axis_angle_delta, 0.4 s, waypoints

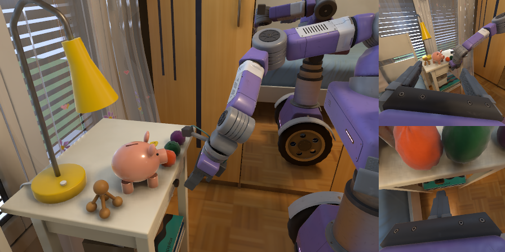R 527 142 29, 50 0 -87, 0 -100 0, 0. L 221 371 284, 89 -45 -7, -45 -83 -33, 94. Camera 393 712 516, 20 -86 -46, -97 -22 -2

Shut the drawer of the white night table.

right position: -7.0 0.0 3.6; rotation: 0.52 -0.84 -0.14 0.3; gripper: 4.2
left position: -0.1 0.0 0.0
